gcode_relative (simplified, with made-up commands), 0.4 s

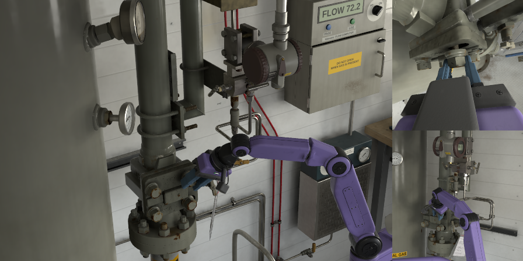R 581 194 1310, 68 -13 -72, -62 -62 -48, 31. Camera 150 1709 2285, 23 -86 -46, -97 -25 -3

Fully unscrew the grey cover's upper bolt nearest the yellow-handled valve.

G91 G1 X-1.1 Y-0.5 Z-3.2 A-4.1 B4.4 C-0.2 S21.3
